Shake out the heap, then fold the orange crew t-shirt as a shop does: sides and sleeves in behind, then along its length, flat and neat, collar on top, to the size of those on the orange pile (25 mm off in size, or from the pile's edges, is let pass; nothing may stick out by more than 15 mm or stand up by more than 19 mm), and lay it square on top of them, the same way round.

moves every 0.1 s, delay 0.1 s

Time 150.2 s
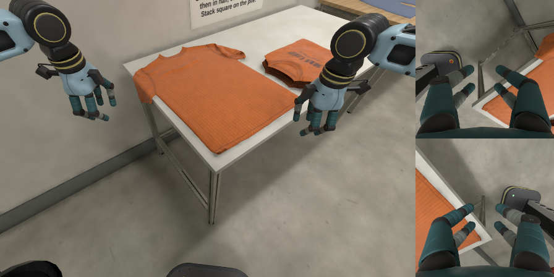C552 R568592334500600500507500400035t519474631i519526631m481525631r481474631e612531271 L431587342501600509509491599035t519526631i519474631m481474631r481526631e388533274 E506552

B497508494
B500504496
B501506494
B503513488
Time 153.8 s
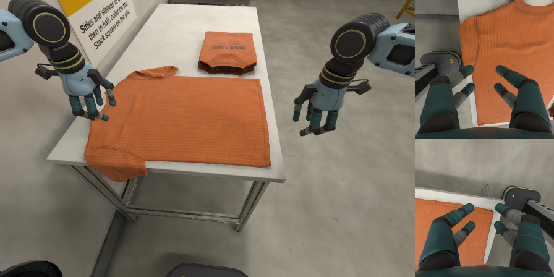C552 R568592334500600500507500400035t519474631i519526631m481525631r481474631e612531271 L431587342501600509509491599035t519526631i519474631m481474631r481526631e387534273 E506552

E500513
E500512
hold
hold
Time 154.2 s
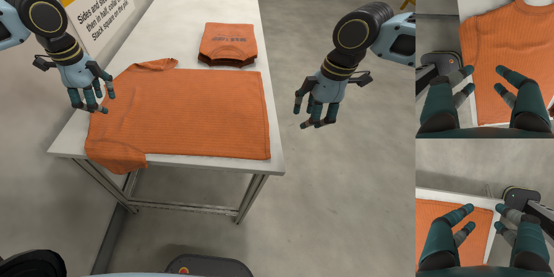C554 R568591334500600500507500400035t519474631i519526631m481525631r481474631e612530271 L431586343501600509509491599035t519526631i519474631m481474631r481526631e387533274 E506554

hold
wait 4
R500503499e499504501 L500503499e501503501
R500511499e499511501 L500510499e501511501
R500520499e499521501 L500520499e501520501
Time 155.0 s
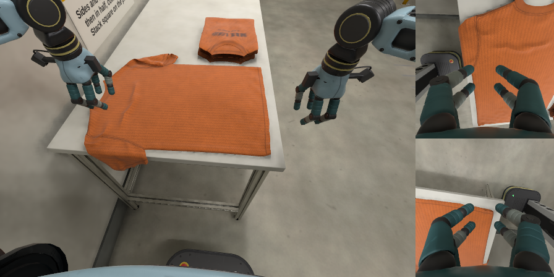C555 R568591335500600500507500400035t519474631i519526631m481525631r481474631e612530271 L431586343501600509509491599035t519526631i519474631m481474631r481526631e388532274 E506554

R501528499e500528501 L501528499e501527502
R501533499e500531501 L501533499e500529502
R501531499e500529501 L501530499e500528501
R500528499e499527501 L500528499e500527501
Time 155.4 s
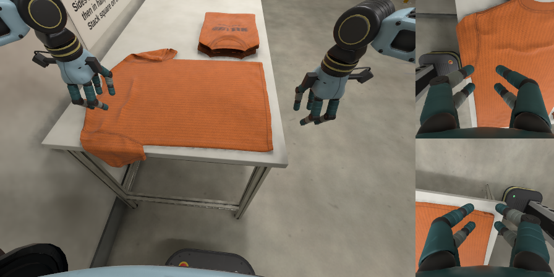C555 R568592335500600500507500400035t519474631i519526631m481525631r481474631e612530272 L431587343501600509509491599035t519526631i519474631m481474631r481526631e388533274 E506554

R500526499e499527501 L500526499e501526501
R500527499e499528501 L500527499e501527501
R500524499e499527501 L500524499e501527501
R500517499e499522500 L500517499e501522501
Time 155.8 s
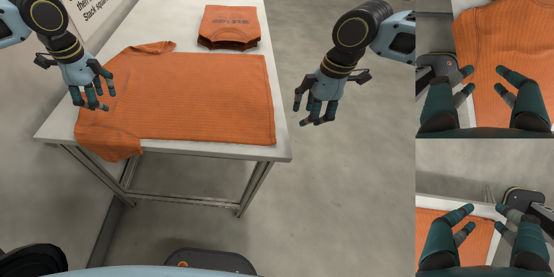C555 R568592335500600500507500400035t519474631i519526631m481525631r481474631e612531272 L431587343501600509509491599035t519526631i519474631m481474631r481526631e388533274 E506554

hold
hold
hold
hold
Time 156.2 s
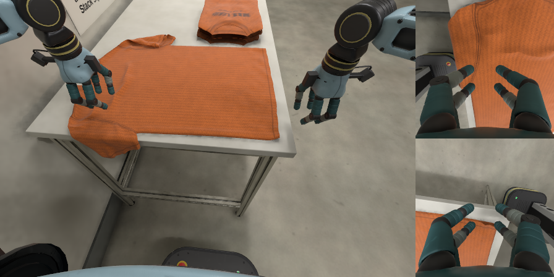C555 R568591335500600500507500400035t519474631i519526631m481525631r481474631e612530271 L431586343501600509509491599035t519526631i519474631m481474631r481526631e388532274 E506554

hold
B496500500
B485501501
B473502501
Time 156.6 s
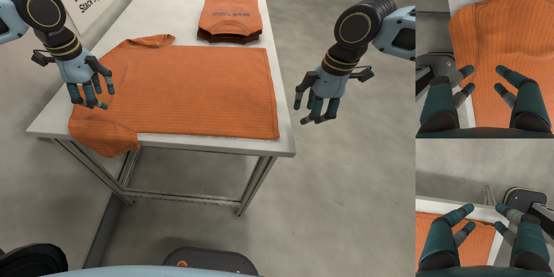C555 R568591334500600500507500400035t519474631i519526631m481525631r481474631e612530271 L431586343501600508509492599035t519526631i519474631m481474631r481526631e388532274 E506554

B467502501
B473502501
R501501500
hold
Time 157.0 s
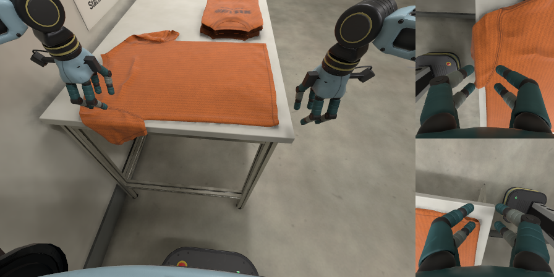C555 R568590335500600501507501400035t519474631i519526631m481525631r481474631e612530274 L431585344501600509509490599035t519526631i519474631m481474631r481526631e388533277 E506554

hold
hold
hold
hold
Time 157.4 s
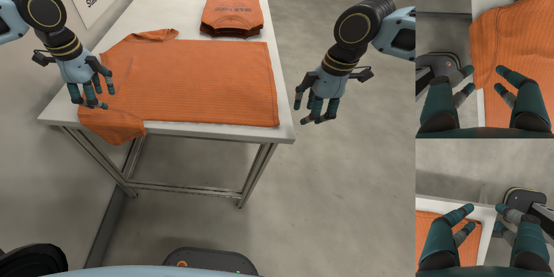C555 R568591334500600500507500400035t519474631i519526631m481525631r481474631e611530271 L431586343501600508509492599035t519526631i519474631m481474631r481526631e388532274 E506554

hold
hold
hold
hold
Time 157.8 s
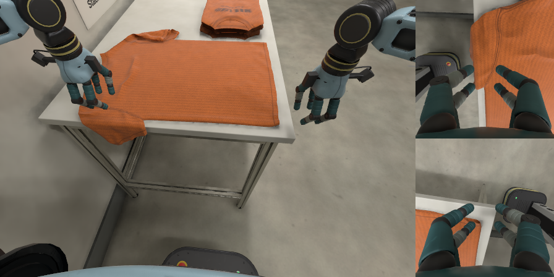C555 R568591335500600500507500400035t519474631i519526631m481525631r481474631e612530271 L431586343501600508509492599035t519526631i519474631m481474631r481526631e388532274 E506554

hold
hold
hold
R499500499500501500500t500494500i500505500m500506500r500494500 L498500488499500500500t500507500i500493500m500493500r500507500
R498500499 L495500475
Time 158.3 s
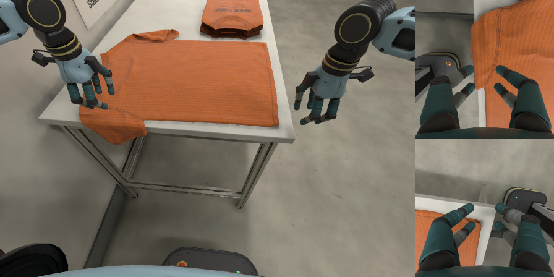C555 R568591335500600500507500400035t519474631i519526631m481525631r481474631e612530271 L431586343501600509509491599035t519526631i519474631m481474631r481526631e388532274 E506554

R496499499500502500500 L490502458497500500500
R494499500500503500500m500502500r500498500 L487504446496500501500
R493499500500504500500 L487508443495500501500i500498500m500498500
R493500501500505500500i500501500 L488511447495500501500r500501500
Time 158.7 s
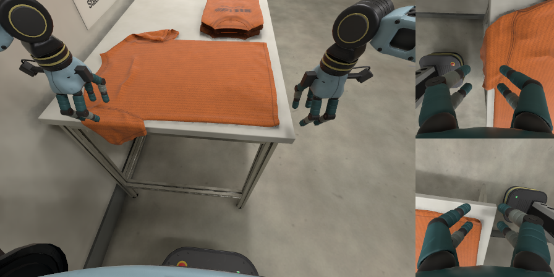C555 R567591335500600500505500400045t519469631i519530631m481531631r481469631e611530272 L428587332501600506509493599048t519533631i519468631m481468631r481532631e382537266 E506554

R493500501500504500500 L491513458
R493501501500504500500 L494516468
R493501501500503500500 L497524477501500500500
R493501501500503500500 L498534483504500500500
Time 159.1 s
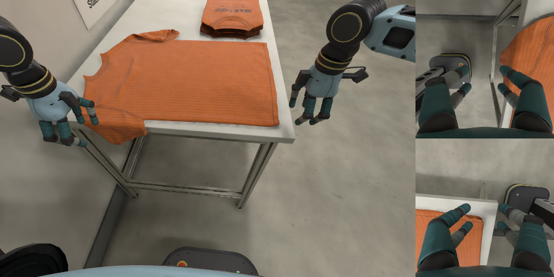C555 R565591336500600500500500400046t519469631i519531631m481531631r481469631e610530274 L425591317500600503509497600049t519533631i519467631m481467631r481533631e378545256 E506554

R492501501500503500500 L499546486507500499500
R491501501500503500500 L499555488508500499500
R491501501501503500500 L500562489508500499500
R492501502501503500500 L500565490509500499500
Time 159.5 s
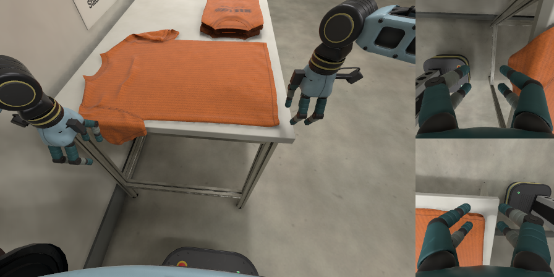C555 R562591336500600500497500400046t519469631i519531631m481531631r481469631e608530275 L424605312501600509509491599049t519533631i519467631m481467631r481533631e376552247 E506554

R492501502501503500500 L500565491509500499500e499503487
R492501502500503500500 L500563492509500499500e499497495
R492501501500503500500 L500555494509500499500e499494501
R493501501 L500548496510500499500e500496504
